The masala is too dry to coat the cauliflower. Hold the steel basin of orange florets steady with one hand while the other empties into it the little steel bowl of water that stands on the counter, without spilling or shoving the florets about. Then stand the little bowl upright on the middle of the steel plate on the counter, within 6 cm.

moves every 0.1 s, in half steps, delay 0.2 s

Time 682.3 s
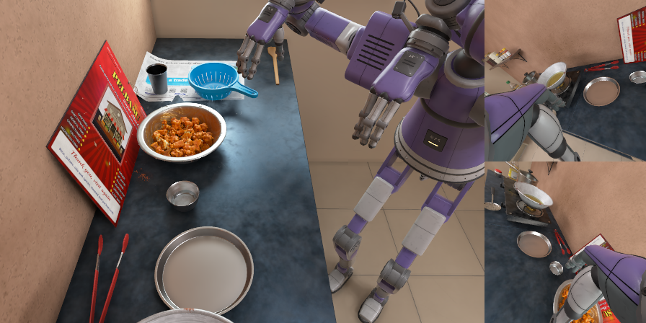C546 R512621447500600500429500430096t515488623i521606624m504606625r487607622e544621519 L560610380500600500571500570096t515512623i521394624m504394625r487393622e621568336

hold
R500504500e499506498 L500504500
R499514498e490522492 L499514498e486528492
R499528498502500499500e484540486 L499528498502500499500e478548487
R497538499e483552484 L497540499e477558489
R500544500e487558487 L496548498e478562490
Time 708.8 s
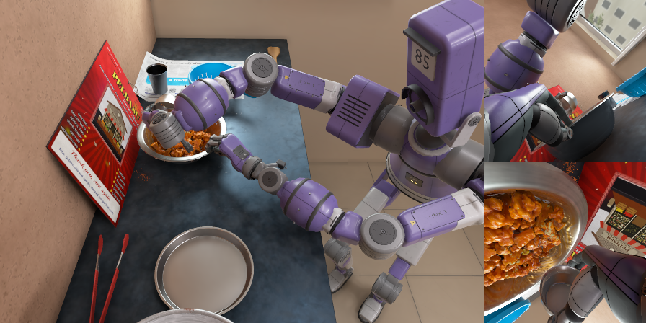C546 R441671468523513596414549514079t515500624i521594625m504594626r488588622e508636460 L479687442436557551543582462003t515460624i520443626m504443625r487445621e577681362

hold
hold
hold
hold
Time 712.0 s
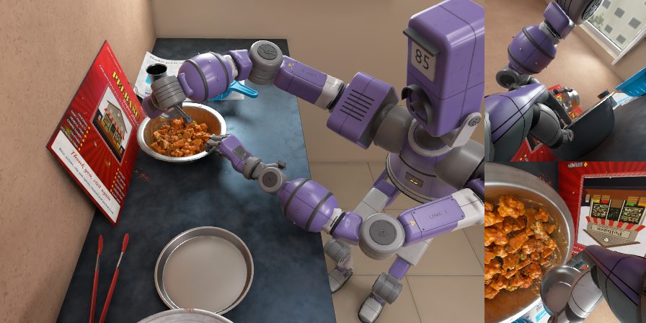C546 R441670473522553582413548492079t515500624i522594625m504594626r487588622e513635476 L478688442436558551543582462014t515466624i521437626m504437625r487439622e577681362

R501492513466500502500 L527476479i500495500r500492500
R499492514466500502500 L538468467499498498500e519504446
R499494514464500503500 L549470454500494496500
R501496513464500503500 L559474443500492493500
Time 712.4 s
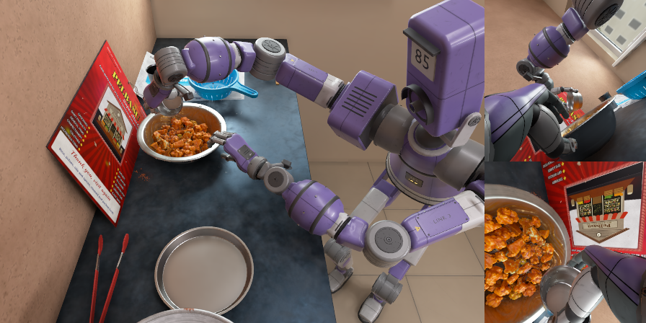C546 R442669475521574564412543479079t515500624i522594625m504594626r487588622e515637484 L484683437436558551544582462037t515479624i521427625m504427626r487427622e580681354

R502498511464500503500 L562480436501490490500
R503498505466500502500 L563486431502488487500
R508500483465500500500 L564488428501486486500
R514500458463498501500 L566486427501486486500
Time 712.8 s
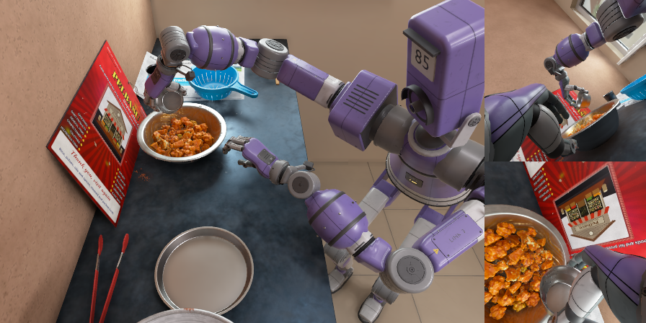C546 R442669476519589542412534468079t515500624i522594625m504594626r487588622e518641490 L498678423437562546552578466038t515479624i521427625m504427626r487426622e589685339

R518500442465496500500 L564486428501486486500
R520500434465494500500 L564486428501484486500
R520502429463494501500 L564486428502484487500
R521502426462496500500 L565488430502486487500
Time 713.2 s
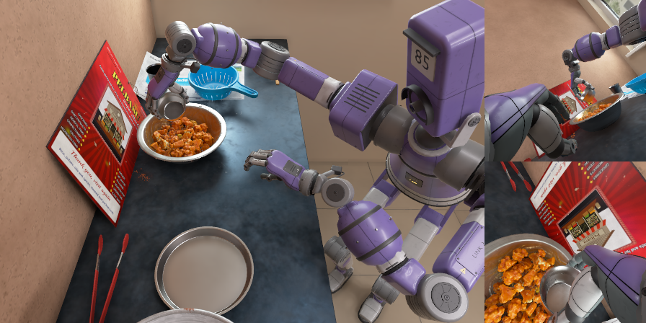C546 R446670464518597517413524457079t515500624i522594625m504594626r487588622e520645494 L512675407438568539564572473038t515479624i521427625m504427626r487426622e601684325

R523502423464494499500 L564488428501486486500
R525504414465492500500 L563486426501486486500
R525504410469492500500 L562486429501486486500
R525506407473492498500 L562486432501486486500
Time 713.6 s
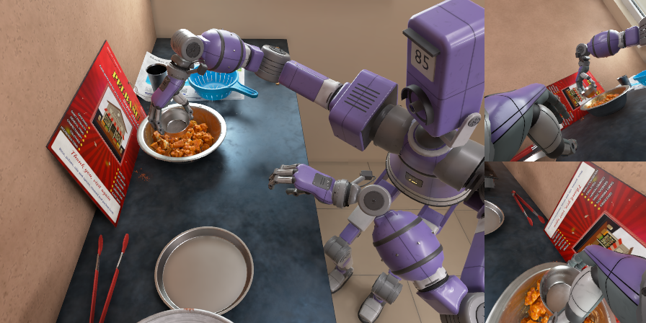C546 R451670445518598491415511448079t514500624i522594625m504594626r487588622e521650497 L527673391441574533573566481038t515479624i521427625m504427626r487426622e615680314

R528504403476490498500 L546490449501488490500
R527504402481488500500 L527494467500492493500
R524506401488486500500 L512498485
R524506401493486500500e480478468 L502500496
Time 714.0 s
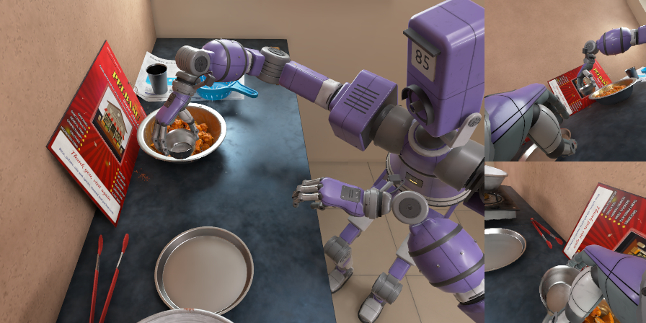C546 R457671423520595475419502441079t514500624i522594625m504594626r487588622e520650496 L537671380445578528579560488038t515479624i521427625m504427626r487426622e627675307

R525504403497486499500
R525506403500486500500
R526504397498486501500
R526506400498486501500
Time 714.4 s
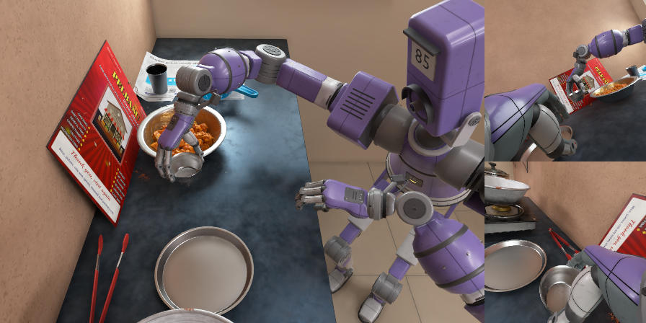C546 R463672402523594475426500432079t514500624i522594625m504594626r487588622e515643486 L538671379445579528579560488038t515479624i521427625m504427626r487426622e628674307

R524506401500486500500
R526504400500486500500
R527504399500484500500
R525504403498486501500
